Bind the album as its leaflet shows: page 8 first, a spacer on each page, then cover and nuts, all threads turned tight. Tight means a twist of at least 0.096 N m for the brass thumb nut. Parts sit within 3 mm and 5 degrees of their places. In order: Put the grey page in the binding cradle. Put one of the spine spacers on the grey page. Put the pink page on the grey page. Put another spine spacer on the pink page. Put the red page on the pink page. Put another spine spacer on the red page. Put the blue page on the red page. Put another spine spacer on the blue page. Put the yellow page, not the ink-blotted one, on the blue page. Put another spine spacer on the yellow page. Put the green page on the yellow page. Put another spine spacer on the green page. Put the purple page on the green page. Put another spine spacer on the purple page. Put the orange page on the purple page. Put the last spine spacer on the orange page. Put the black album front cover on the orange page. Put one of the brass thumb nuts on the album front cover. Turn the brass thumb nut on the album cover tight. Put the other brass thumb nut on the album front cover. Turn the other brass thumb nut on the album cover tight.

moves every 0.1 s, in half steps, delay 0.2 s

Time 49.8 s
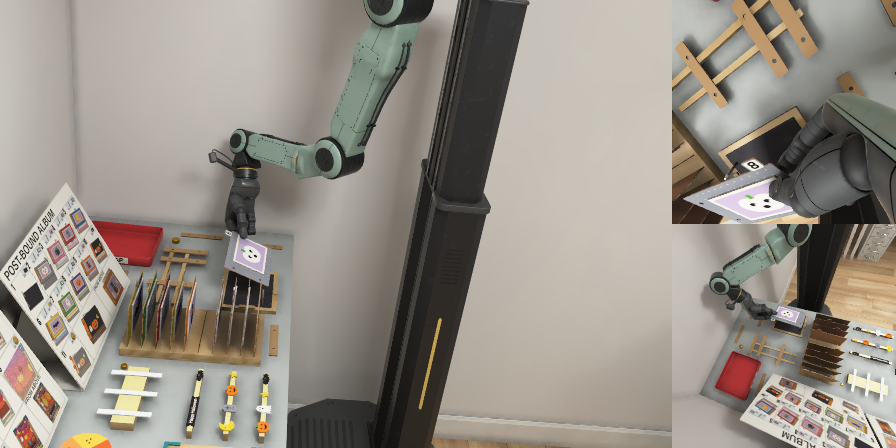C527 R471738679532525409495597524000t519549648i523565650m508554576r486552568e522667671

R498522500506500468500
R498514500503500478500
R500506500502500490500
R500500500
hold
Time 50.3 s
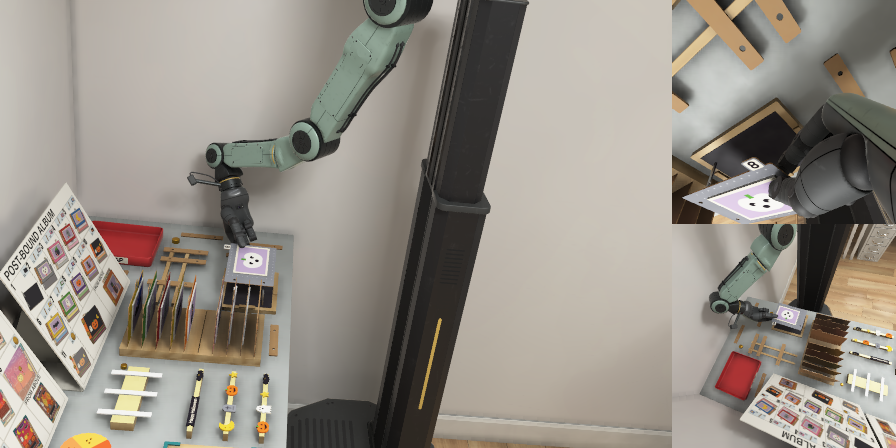C527 R471742680537520409516595527000t519549648i523565650m508554576r486552568e510662678

hold
R500508502504500499500
R500514502507500498500
R500510500
Rt509528487
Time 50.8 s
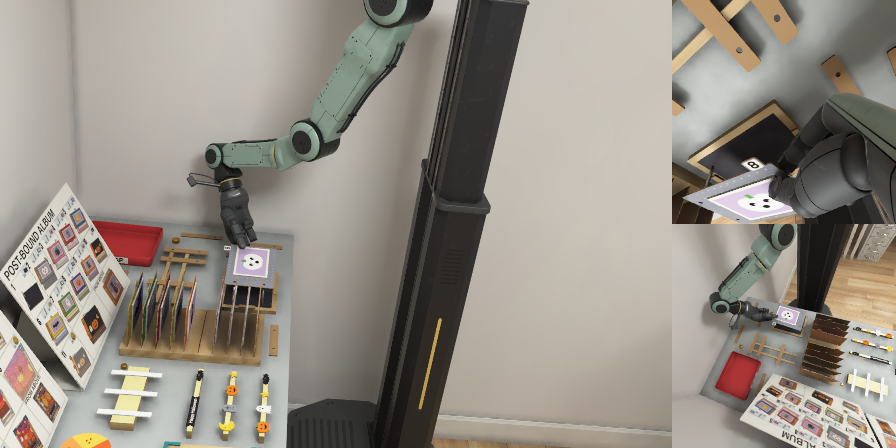C527 R471744680537522410517594530000t519549648i523565650m508554576r486552568e510662677

hold
hold
R501504502
R503508503
R501508502
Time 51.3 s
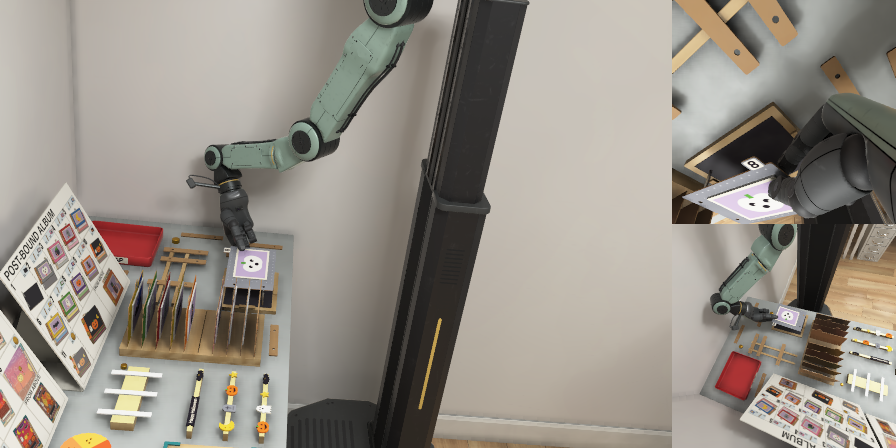C527 R472745680537522410517594530000t520549648i523565650m508554576r486552568e510662678

R500506500
R500504498502502500500
R499504496
R501504496500500500500
R501502496
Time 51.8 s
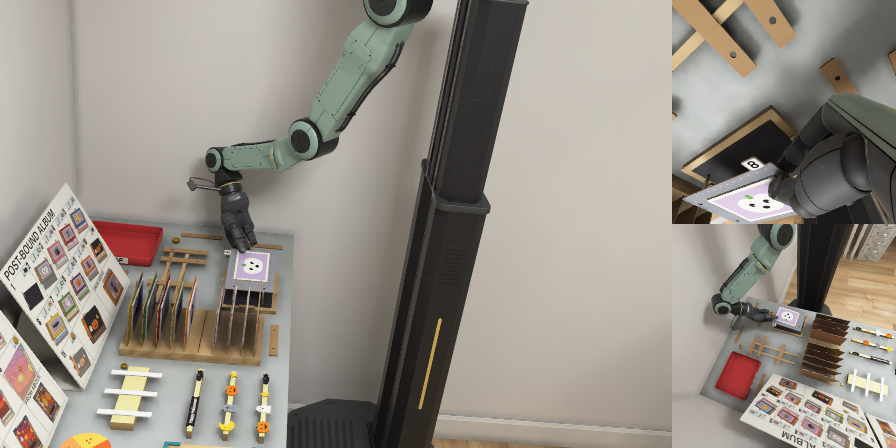C527 R472746680536523410517594531000t520549648i523565650m508554576r486552568e510662678

R498502500
R498502501
R499502504
R499504504
R500504502
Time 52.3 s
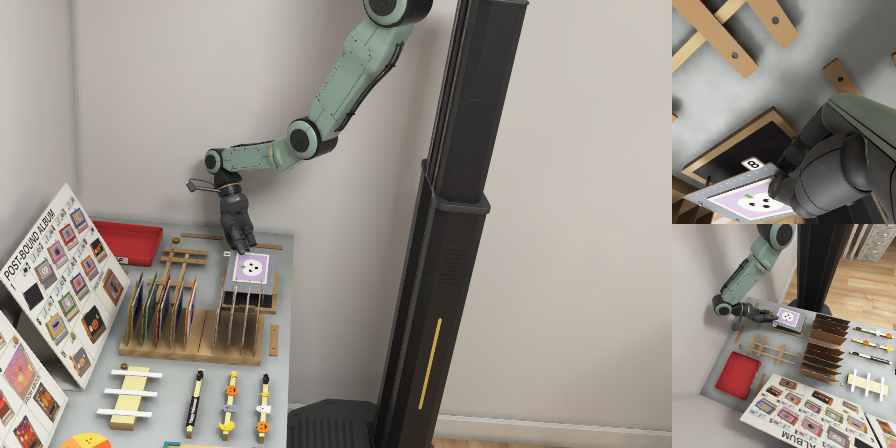C527 R472747680536523410517594530000t520549648i523565650m508554576r486552568e509661679

R500506500
R502510499t510528488
R500510498
R500506500
hold
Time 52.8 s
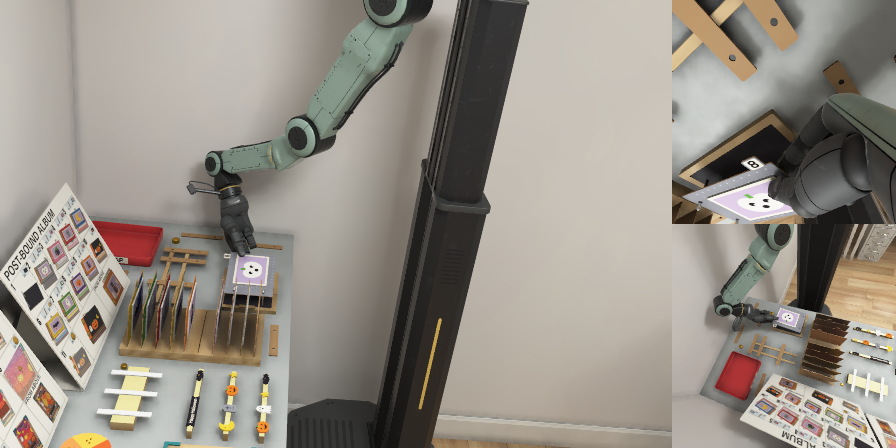C527 R472749680536523410517594530000t520549648i523565650m508554576r486552568e507660680

hold
hold
R500500500502500499500t505515495i501486495
R500498498504500499500t500499500i500499500
R500498498506500500500i500501500
R501498496508500500500
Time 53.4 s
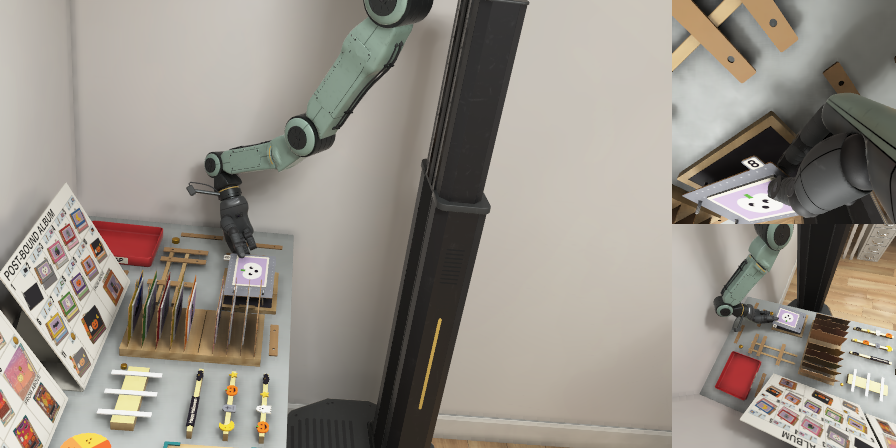C527 R472749680536524410518593532000t520548649i522566650m508554576r486552568e508661679

R499498496508500502500t501500500i500501500
R501498496508500500500
R500498500506500500500t501497499i500503499
R500500500504500501500t501496499i500503499
R498500510502500500500i500503499
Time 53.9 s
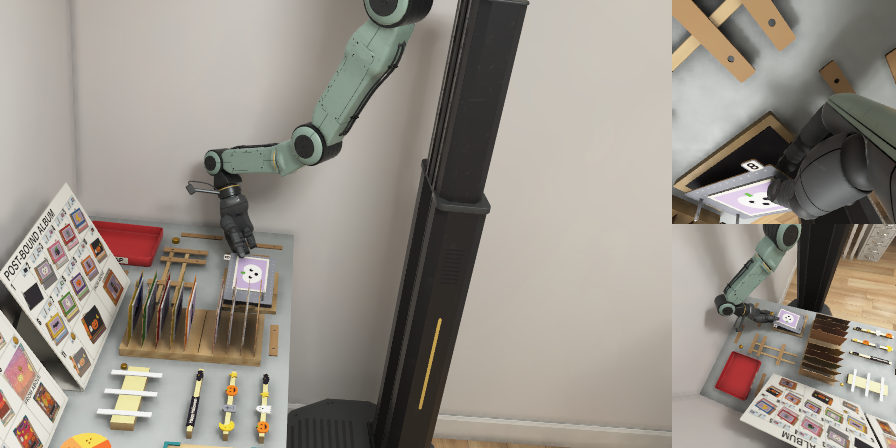C527 R472749679536531412517590540000t520545648i523569650m508554576r486552568e512663674

R497500522t500499500i500501500
R495498530
R495496528500498500500
R489488520505486503500
R485478511511472507500t500499500m500498504r500498504
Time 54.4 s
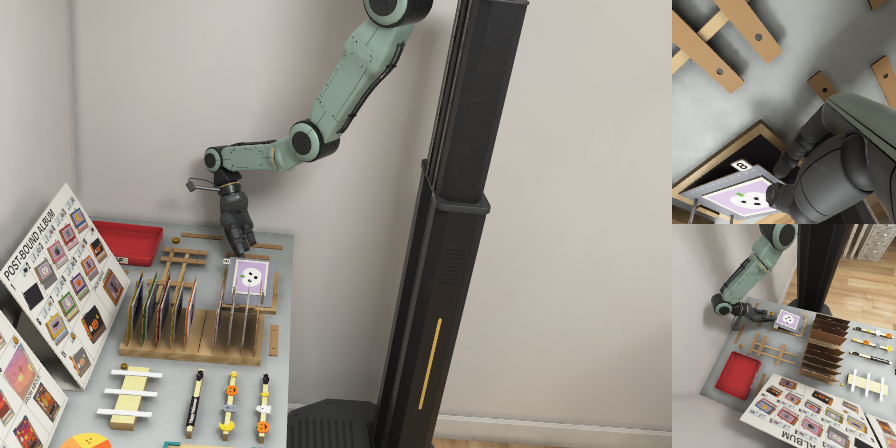C527 R470748685538532413516590541000t520543648i523571650m508554576r486552568e509661678

R481466501515460508500t499498501i499500501m500497505r500499506
R482462491516452510500m500499509r500499506
R486466484515448514500m500500507r501499506
R491472477512448518500i499500500m500500505r501499505
R494472476510448519500m500500503r501498505
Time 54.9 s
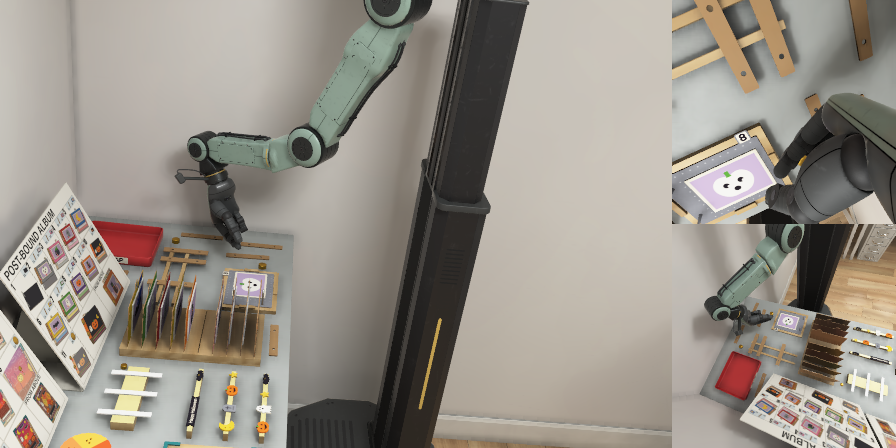C527 R467741686562547438490584553001t520541649i522571651m508552585r486550575e511664669

R496474474508448518500m500500503r500499503
R496476474508448517500
R498478475509452515500m500501502
R499482481507464512500
R499488487504476509500
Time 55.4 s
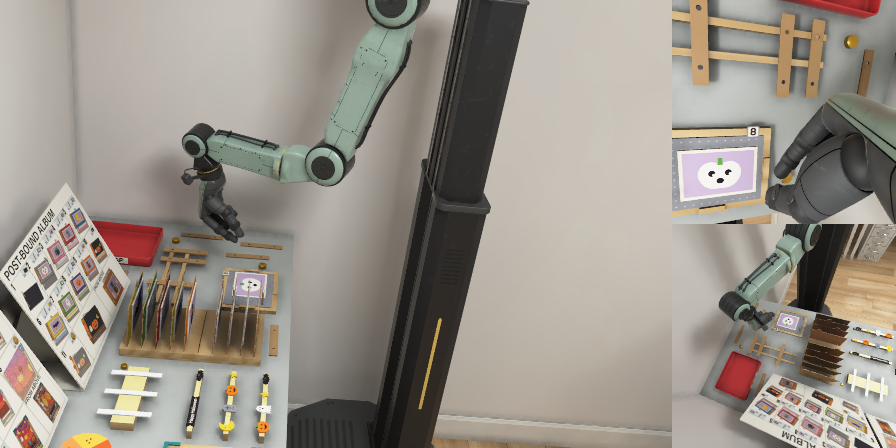C527 R466734681574564478450573546001t519541649i521571651m508552589r487548579e523669658

R500494494501488504500
hold
hold
hold
Rt500494501i499508501
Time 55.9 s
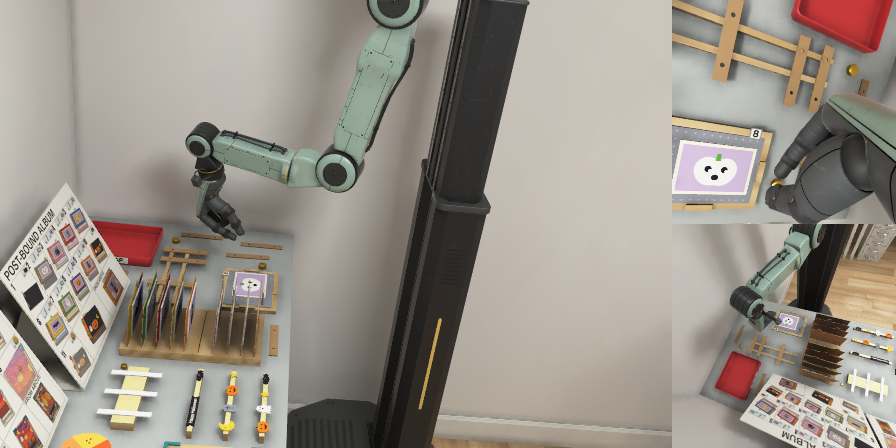C527 R466733679573567488442570542002t519541649i521571651m508552590r487548579e526670656

Rt499478503i498526503
Rt500463502i498539501
Rt500455498i499540498
Rt501467496i501529495
Rt501481496i501516496
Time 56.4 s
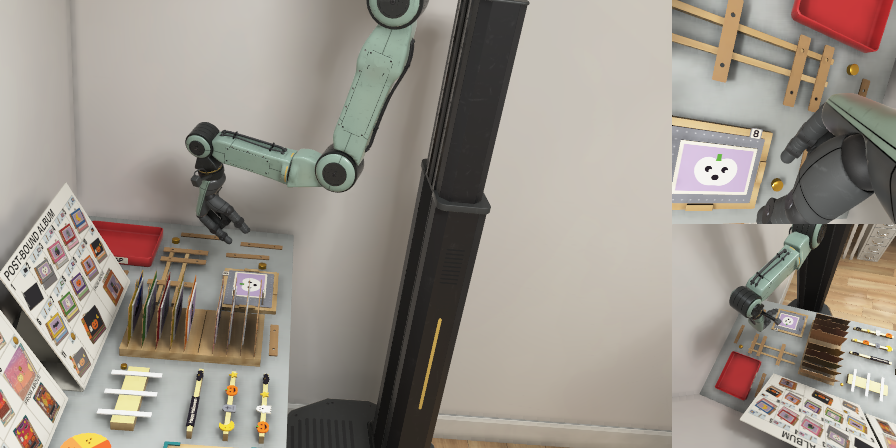C527 R466733679573567487442570542056t519506652i519609652m508553590r487548579e526670656

Rt500493498
hold
R500500500500498500500t500501500i500495501
R497502497499492504500t500504501i500490502
R490506491500482508500t500508501i500488501
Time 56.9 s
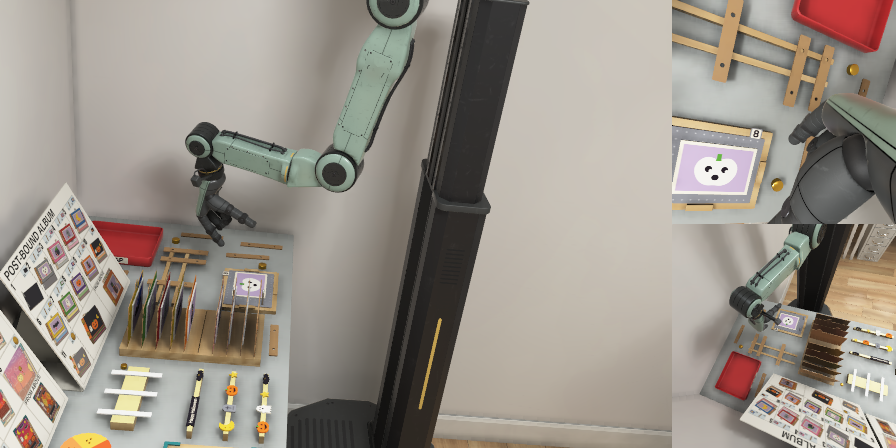C527 R466733679573567488442570541081t520488648i520624649m508553590r487548579e526670656

R482508483499468512500t500510501i500489501
R477512478498456518500t500511500i500490500
R475514477497450522500t499510500i499490500
R473514477495448521500t499510500i499489494
R473516477493446521500t500509499i500489488
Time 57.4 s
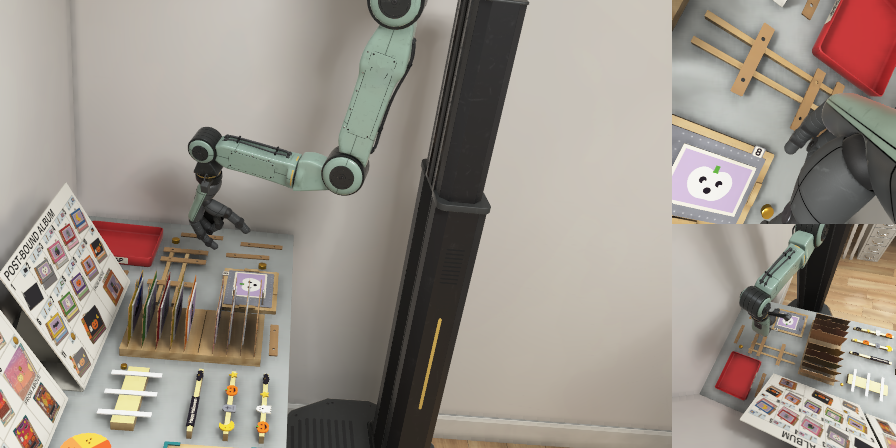C527 R459736675562578513421560513055t519503649i519604650m508553590r487548579e532671654

R473516477492446523500t500510493i502490484
R475516477488448522500t501510487i502491486
R474516479487448519500t502510483i502491492
R473514483485448517500t502508486i501491497
R475516483482446516500t502509492i501494499
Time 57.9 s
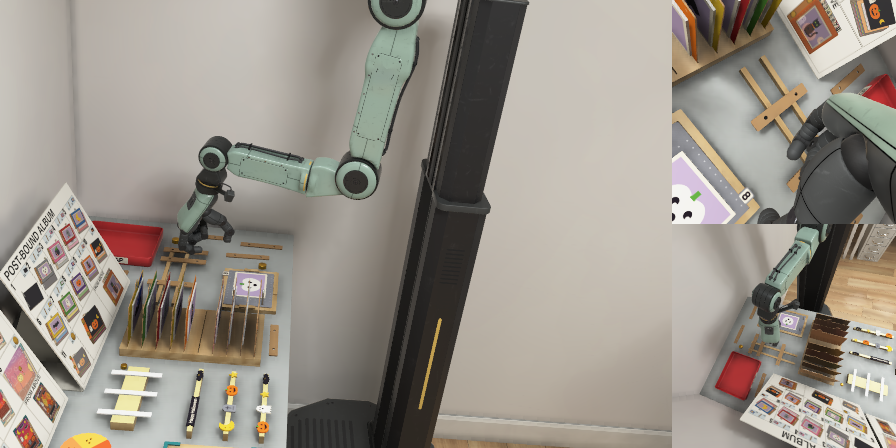C527 R451741670537588529416545470032t521519637i522587631m508553590r487548579e538671652

R475516483480446514500t501510497i501495500
R475516483481448512500t500509499i500496500
R475514485479448511500t500506500i500497500
R472514487477448509500t500501500
R470516486478448505500t500501500
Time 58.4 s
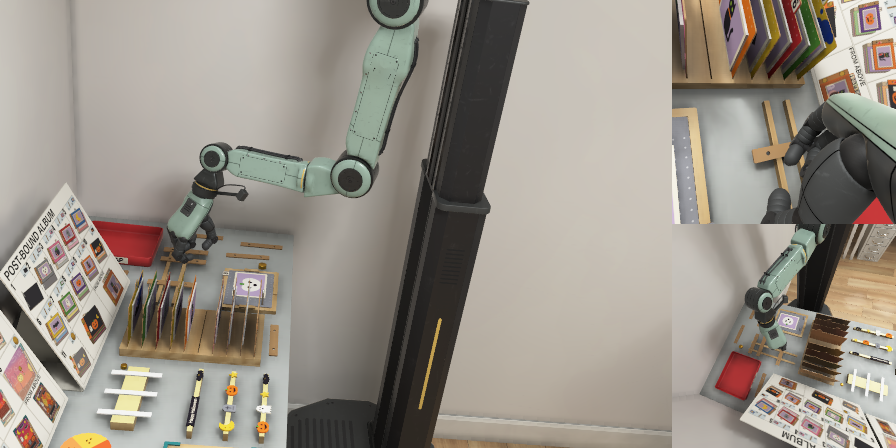C527 R442746665509597524444524421014t522533629i523579630m508553590r487548579e533671654

R469518486477446502500t500502500
R469516486477450500500t500500499i500497499
R470514486482456499500t500499500i500499500
R474512487484462500500t500501500
R480510491486470498500t500503499i500498499m500500498r500500499
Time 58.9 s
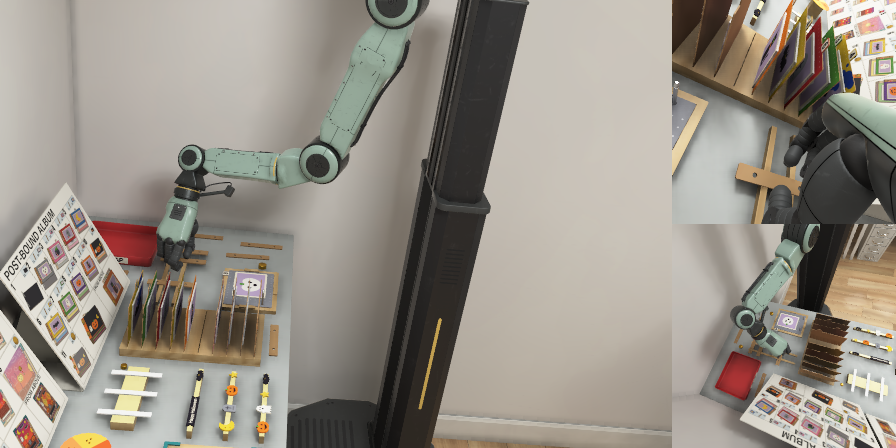C527 R434750660500600508483508402013t522533628i523577630m508553590r487548579e512666662

R487506495490480499500t500501500i500501500m499500500r500500501
R495502497496490501500m500500501
Rt500500501m500500501r500500501
R500498500
hold
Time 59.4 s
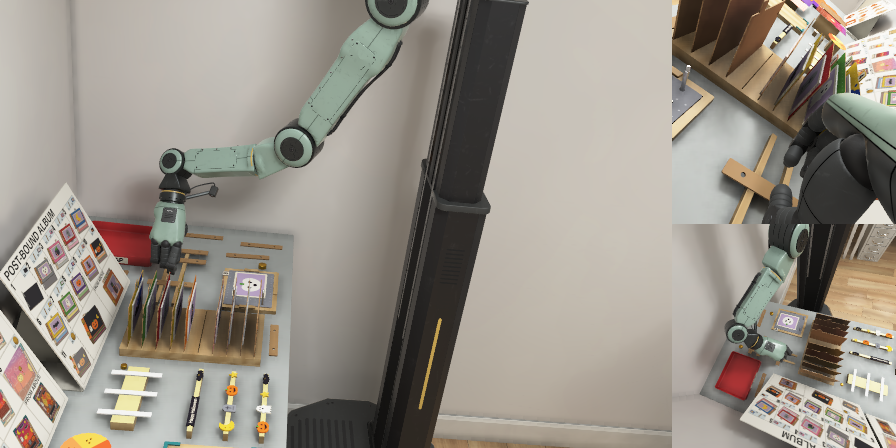C527 R431752658500600500500500400012t522534629i523578630m508553590r487548580e502661665

R498502500
R500512500e498510501
R500518500e500520500
R500516500e500520500
Re500510500
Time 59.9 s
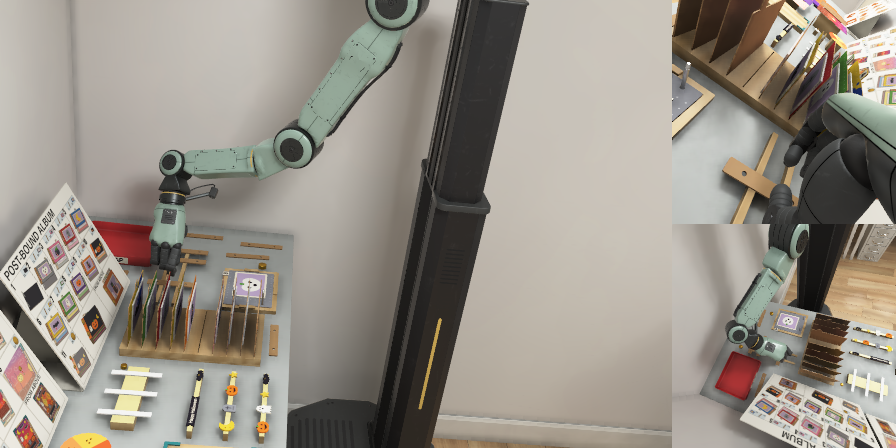C527 R431754658500600500500500400011t522535629i523578630m508553590r487548580e501663665

hold
hold
hold
hold
R497512497500498500500
R495526495500496500500
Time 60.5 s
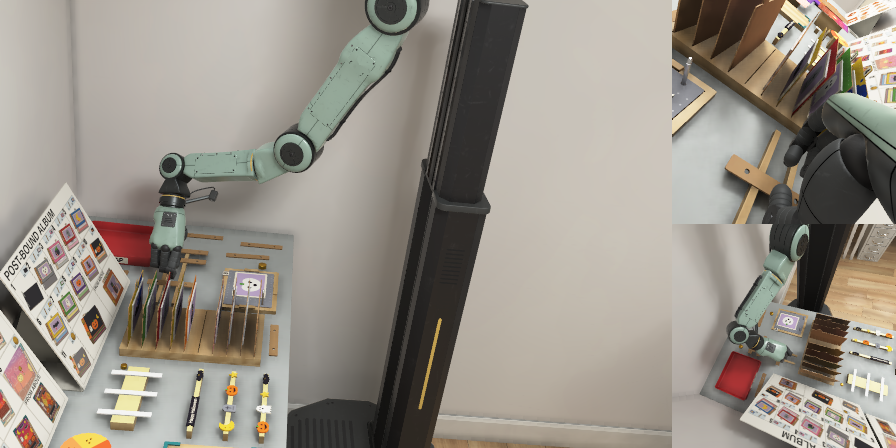C527 R431755658500600500500500400011t522535629i523578630m508553590r487548580e501664665

R495530495500496500500
R495530495500496500500
R497524497
R498518500
R500510500
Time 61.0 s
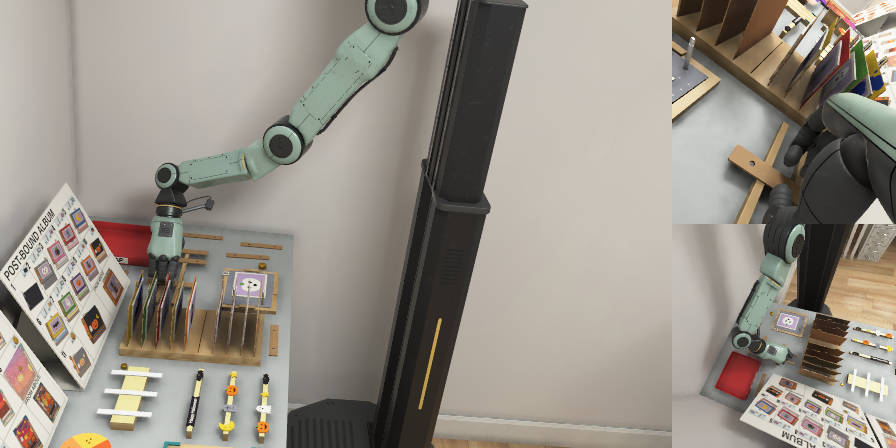C527 R430763657500600500503500400011t522535629i523578630m508553590r487548580e493660667

hold
hold
Rt500502500i500499501
Rt500505500i500496501
Ri500495500
Ri501494500
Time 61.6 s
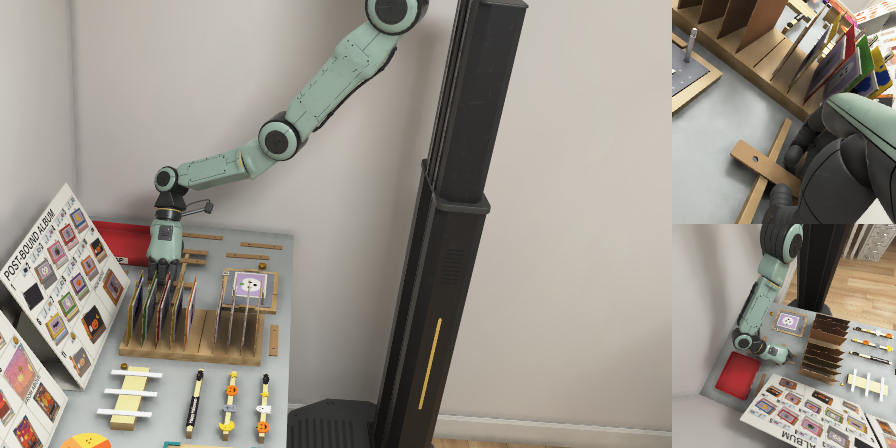C527 R430764657500600500503500400007t522538629i523576631m508552590r487548580e492659667

Ri501494500
Rt500496500i500499500
Rt500499498i500498498m500500499r500500499
Rt500502498i500498498m500500497r500500497
Rt501504498i501496498m500500496r500500496
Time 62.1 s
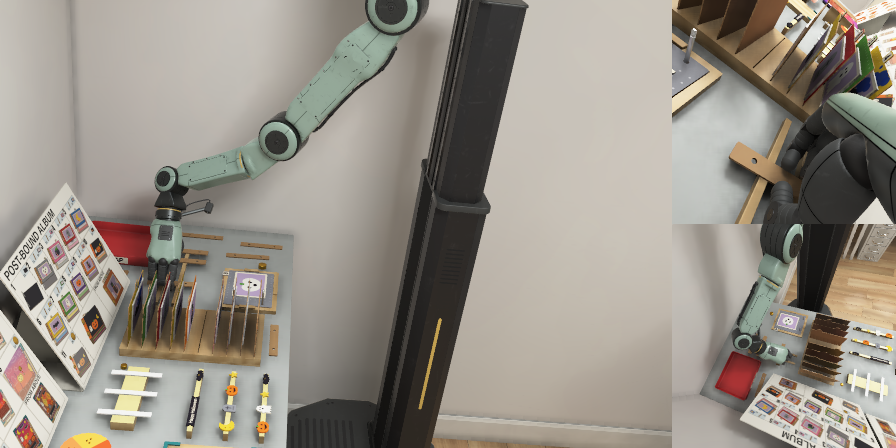C527 R430764657500600500503500400006t522537629i524572631m508552589r487548580e492659667

Rt501505499i501495499m500500496
Ri501495498m500500496r500500496
Rt500506498i501494498m500500496
Rt500507497i501494497m500500496r500500497
Rm500500496r500501497
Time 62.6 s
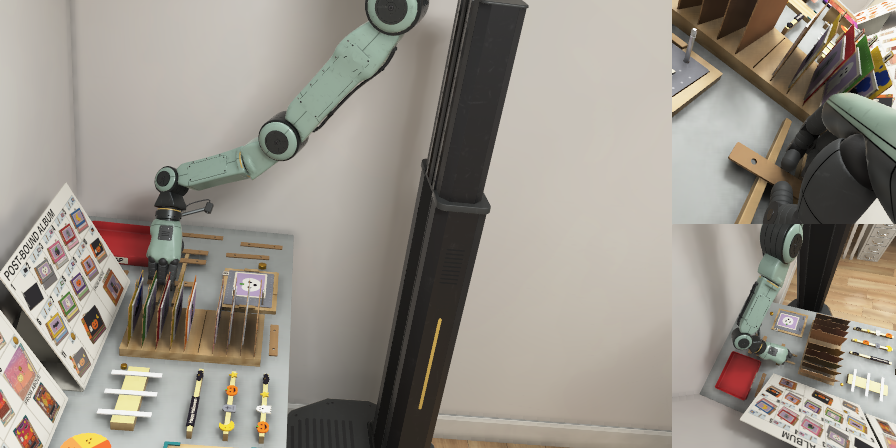C527 R430764657500600500503500400005t522538629i524571631m508553583r487549574e492659667

R500492500m500500496r500501497e498492500
R500484498e498482500
R500482500m500501497r500501497e498478501
R500488500e498488501
R500496500e500498500
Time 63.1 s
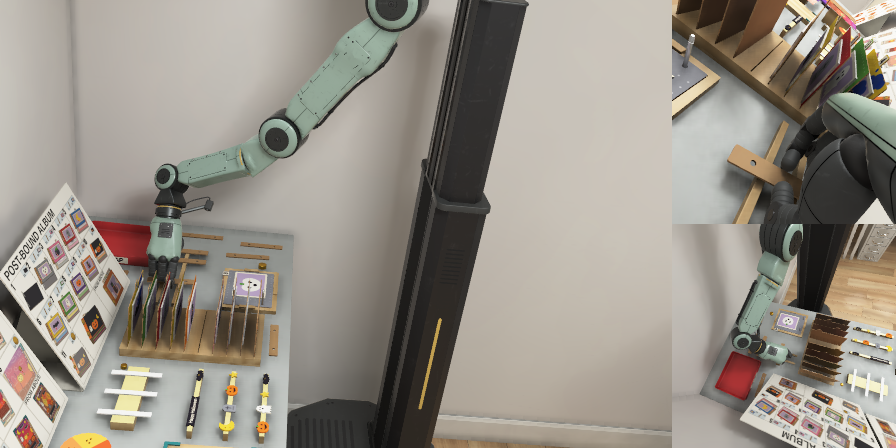C527 R430761657500600500503500400005t522538629i524571631m508553578r487550570e492656667

Rr500501498
hold
hold
R500480500
R506460500
R529464493498500500500
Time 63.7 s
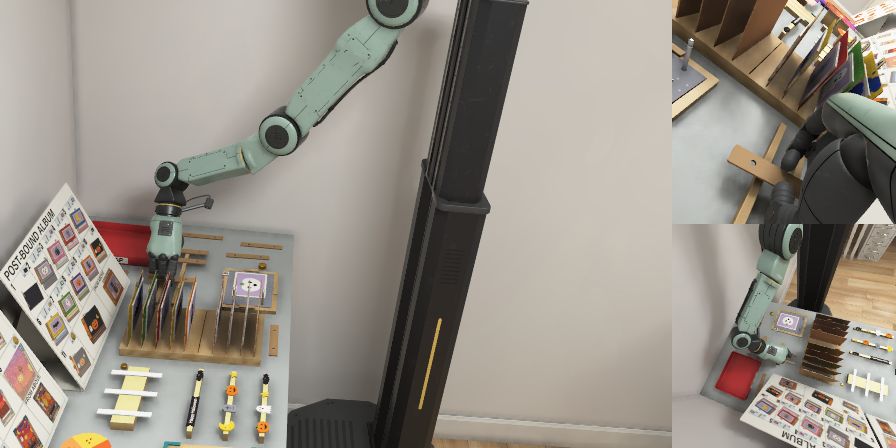C527 R430760657500600500503500400006t522538629i524571631m508554576r487551567e494657667

R552476489497502497500
R566480486497504497500
R579482481494504499500
R597484477492504498500
R607482476491504496500
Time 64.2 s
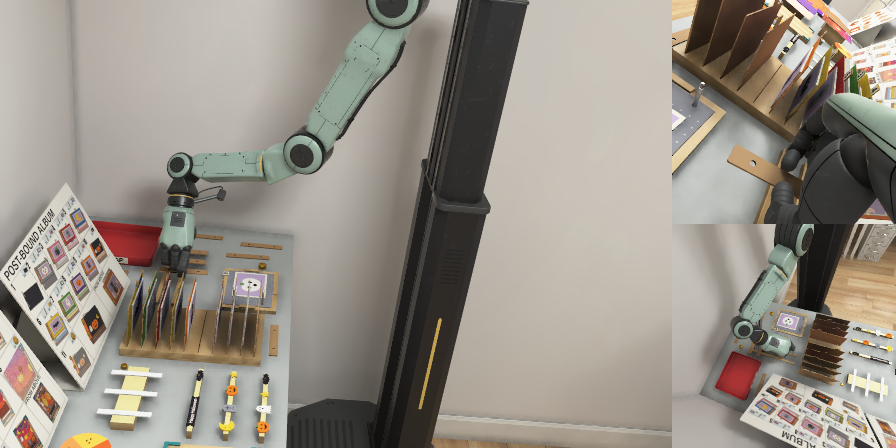C527 R442751654501600498501498400006t522538629i524571631m508554576r487551567e516667661

R616480474491504496500
R614482473492504498500
R608488474493504496500
R578504478
R536526487497502497500
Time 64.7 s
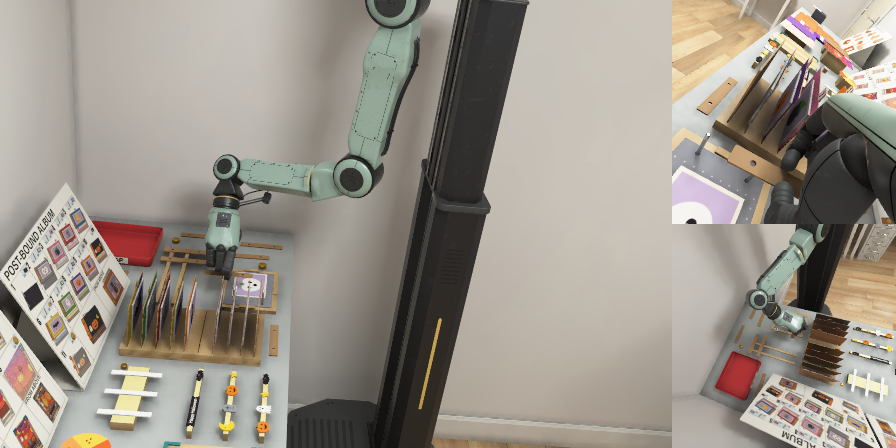C527 R475746646502599490496490401006t522538629i524571631m508554576r487551567e546671651

R510528492
R500514498
hold
hold
hold
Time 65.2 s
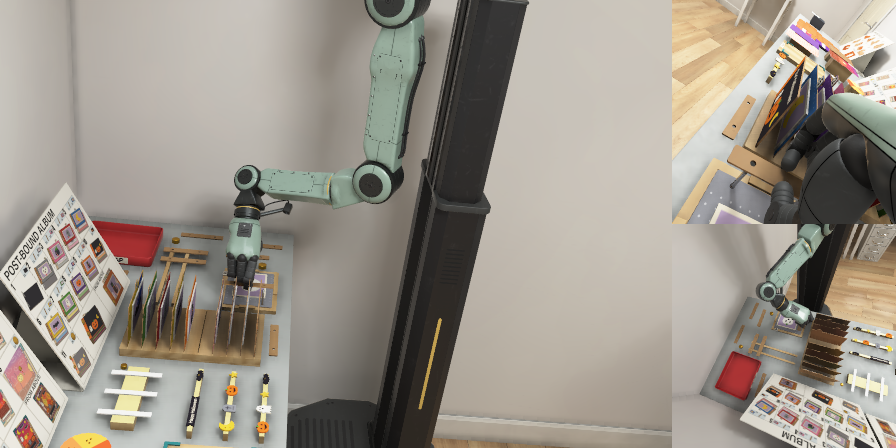C527 R479751644504599488495488401006t522538629i524571631m508554576r487551567e549671649

R500504502500502502500
R501508504500506502500t502507497
R501508502
R502508500
R500506498
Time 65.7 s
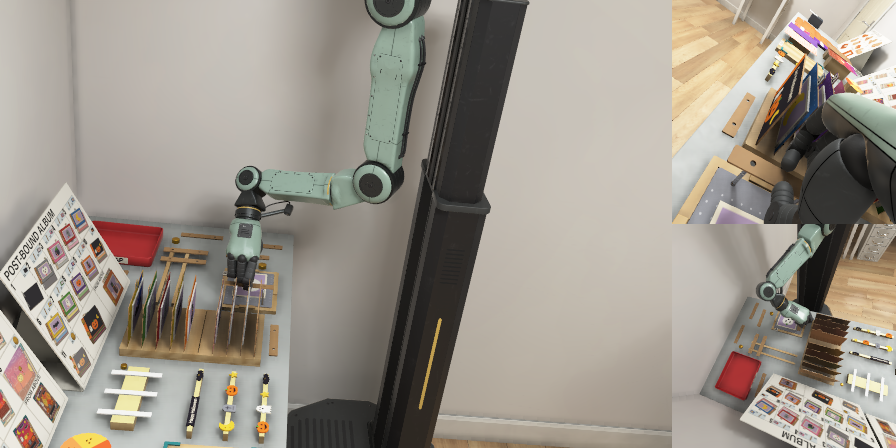C527 R480752645502599488493488401006t522538629i524571631m508554576r487551567e549671649

hold
R499502496500498500500
R499502496500496500500
R501502496
R500504498500498500500
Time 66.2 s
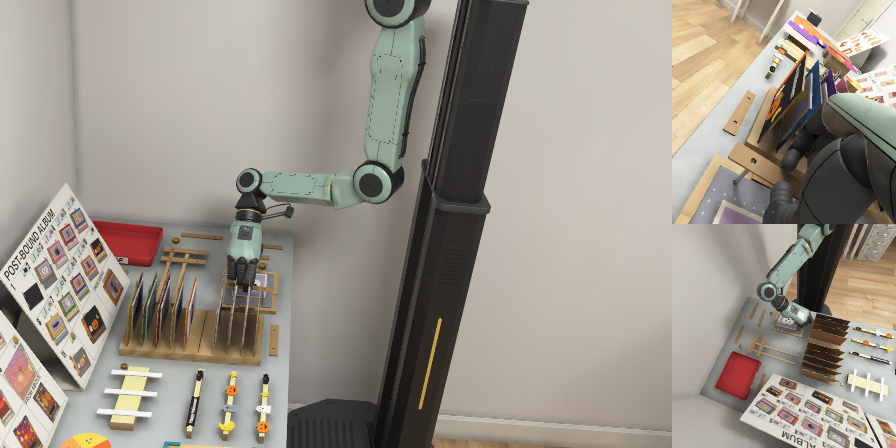C527 R480753644502599488494488401006t523538629i524571631m508554576r487551567e549671649

R500506500500500500500
R500506502500502500500
hold
hold
R500502500
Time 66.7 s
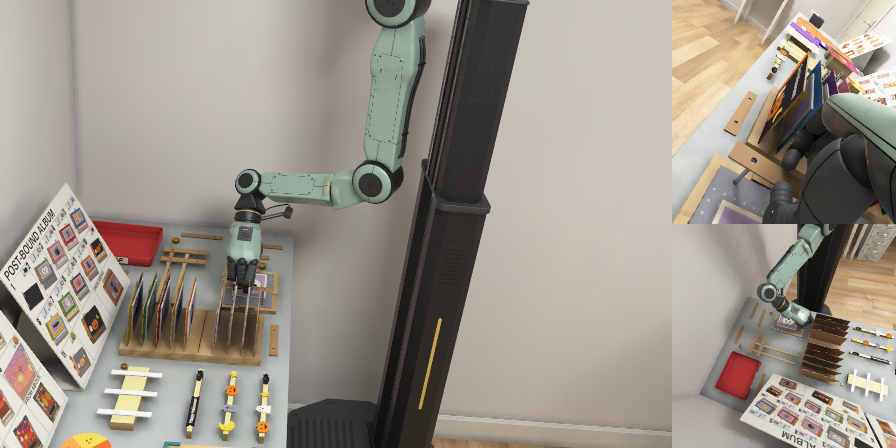C527 R480753644502599488494488401005t523538628i525571630m508554576r487551567e549671649

hold
hold
R500504500
R500508500
R500508502
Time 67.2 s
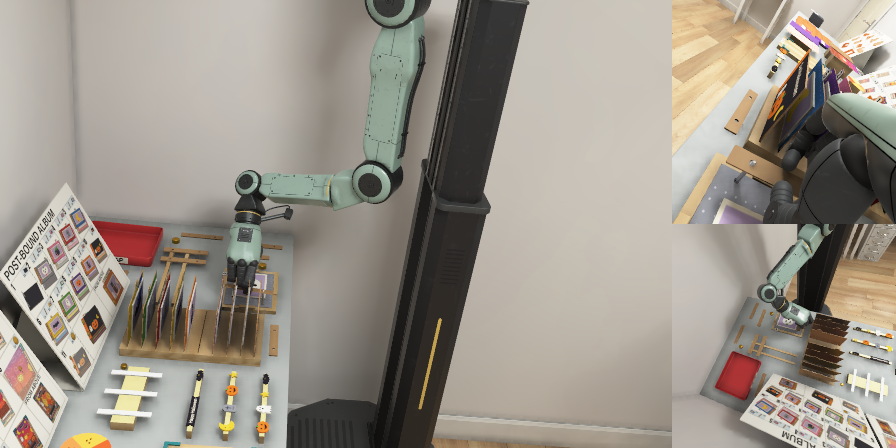C527 R480754644502599488494488401005t523538629i525571630m508554576r487551567e548671649

R500508502
R500510500
R500510500
R500508500
R500508500
